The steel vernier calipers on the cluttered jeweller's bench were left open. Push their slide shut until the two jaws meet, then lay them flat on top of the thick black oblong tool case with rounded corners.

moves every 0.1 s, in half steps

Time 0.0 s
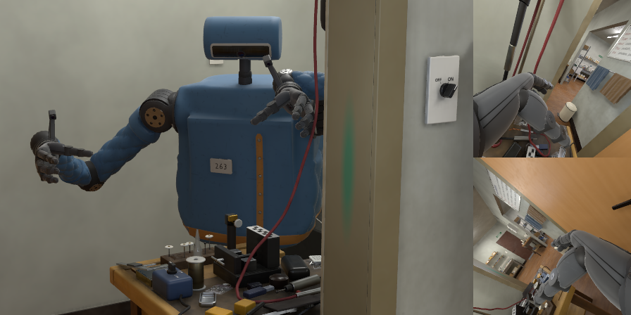C511 R399589714585507448448509415096t517487622i529606624m506607625r482607621e389624825 L522559672444543429425510565096t517513622i529394624m506393625r482393621e601549699

R502498501 L502498501
Lm500502500
Lm500519499r501511502
Lm500544486r504542495
Li500501500m500556464r505563468
Lm500543457r504553450
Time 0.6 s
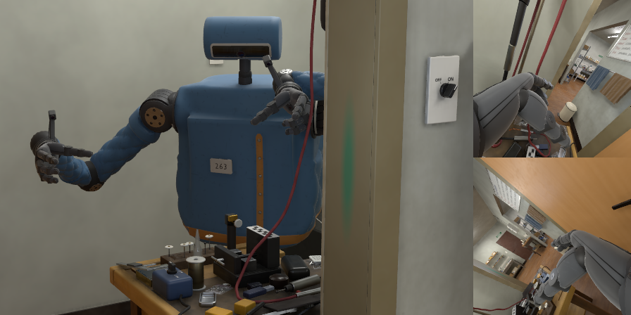C511 R399589713585507448448509415096t517487622i529606624m506607625r482607621e389624825 L522559672444543429425510565076t517513622i529395624m506446601r487448604e601549699

Lm500519468r501525456
hold
Lm500501494r500501493
Lm500500495r500500495
Lr500499496
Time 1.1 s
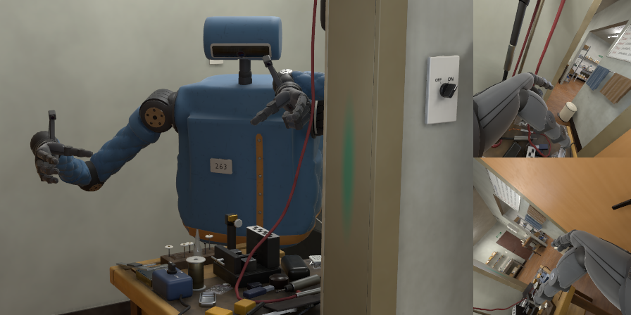C511 R399589713585507448448509415096t517487622i529606624m506607625r482607621e389624825 L522559672444543429425510565071t517513622i529395624m506456576r487461569e601549699

Lm500500498r500499497
R502494504 L502494504
R502480504e502492494 L503482505e502490504
R502464504e506480489 L503464505e502478507
R502452504499500502500e505466491 L503452505499500502500e502472507
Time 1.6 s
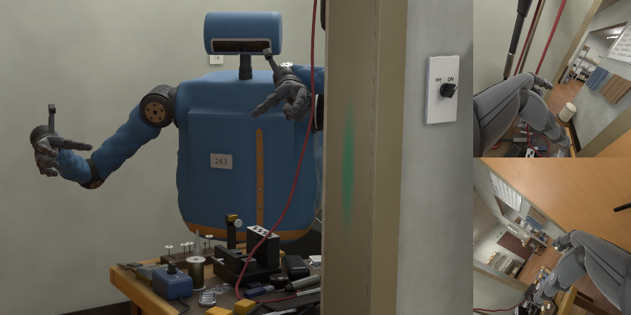C511 R399584714585507448448509415096t517487622i529606624m506607625r482607621e390621824 L522554673444543429425510565071t517513622i529395624m506456575r487460567e601546700

R503452503e501460493 L502452504e501476506
R503458500e501462496 L500458500e501480506
R501470498e503470497 L500472497e500488503
L503488497e502500501
L503500500
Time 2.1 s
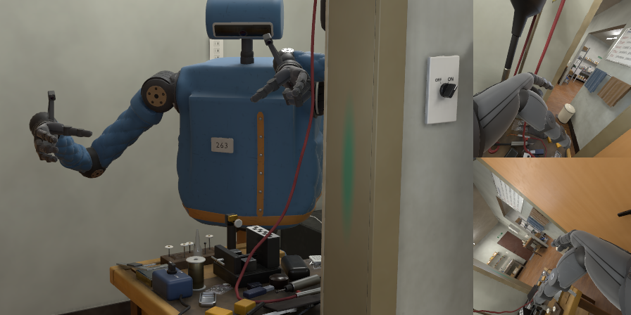C511 R399577714585507448448509415096t517487622i529606624m506607625r482607621e391613823 L522547672444543429425510565071t517513622i529395624m506456575r487460567e601542701

R502498501 L502500501
L500496503500500500500
R502494501500500500500
hold
Rt517509502i501507497m500503500r500501500
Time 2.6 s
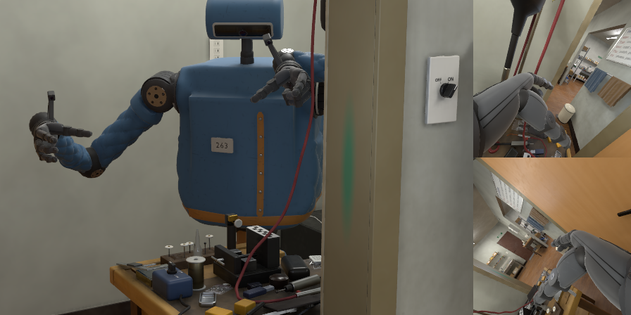C511 R399577713585507448448509415096t517487622i529606623m506607625r482607621e391613823 L522547672444543429425510565071t517513622i529395624m506456575r487460567e601542701

Rt548538497i502518491m500516497r499508497 L503498503
R502498504t560568480i503530480m500532489r498520491
Rt539588460i503529477m500532485r497525486
Rt498583454i502518484m500528481r497526481
R502496501t479554469i501506493r498517486
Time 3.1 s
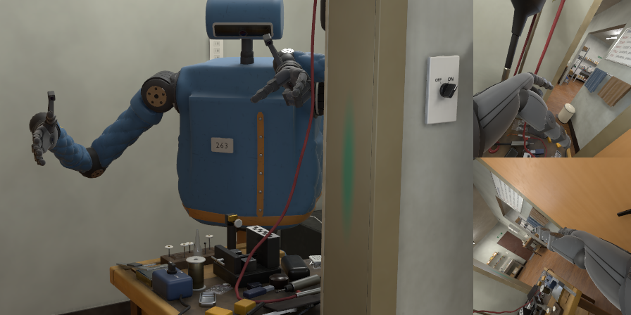C511 R399577714585507448448509415039t576589581i533640600m506647607r479636604e391613823 L522547672444543429425510565071t517513622i529395624m506456575r487460567e601542701

Rt484521488i500503496m500507494r499506495
Rt492503502i500498502m500493506r500498502
Rt494493511i499491509m500446522r503473517
Rt486487516i497477519m500401499r507421511
Rt478482515i497474518m500403458r508402471
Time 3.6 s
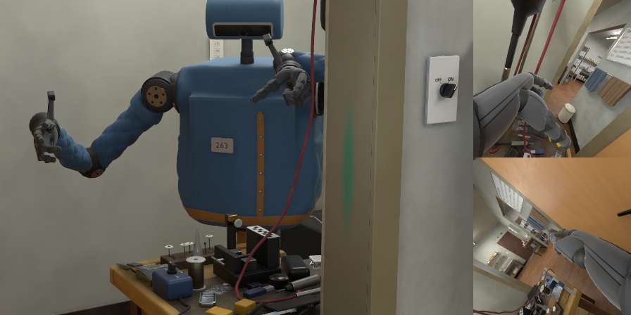C511 R399577714585507448448509415000t555591588i531626612m506573619r484586620e391613823 L522547672444543429425510565071t517513622i529395624m506456575r487460567e601542701

Rt479485509m500444441r505428445
Ri499489505r501474448
hold
Rt497497502m500500495r500501492
R503498503m500500498r500500497 L502498501503500500500t500497501i499508502
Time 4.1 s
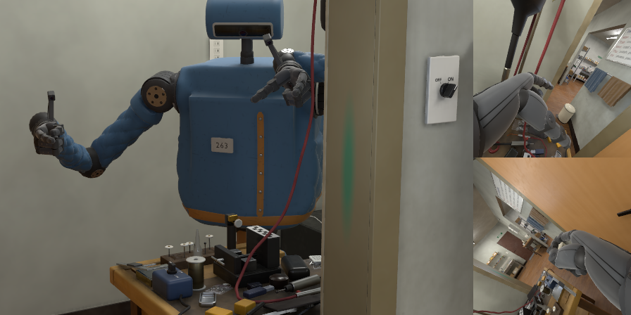C511 R399577714585507448448509415000t537578595i530610620m506540565r487538561e391613823 L522547672444543429425510565071t517513622i529395624m506456575r487460567e601542701

R504502501502500504500t498498500 L496502502513504503500t500492502i499513502e507490504
R506508499505498509500t499499499e494496498 L491508505528510507500t500488502i499515501e518482512
R510516498509496515500e483486496 L486518511545516514500t500490501i499511500e528478520
R512522494510496519500 L480524522559520522500t500489500i499510500e527494517
R513526493512494523500 L478528534570518528500t500490500i500504500e521514509
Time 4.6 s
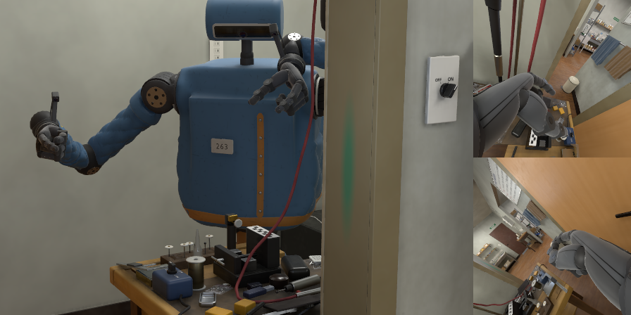C511 R401582712585521452449509414000t535577594i530610620m506540565r487537560e388610823 L517552676430557457435473571046t517498624i527415625m506456575r487460567e606539704

R513526493512494523500 L477534544573514528500t500490500i500504500
R513528493512494523500 L477540554574510529500t500498500i500503500
R513528493509494523500 L476544558575504528500t501487499i499516498m500500498r500500498
R513528493508494525500 L475544562577500526500t500499500i500501500m500500501r500500499
R516528493507494523500 L475544565574498527500t499499500m500500501r500500501
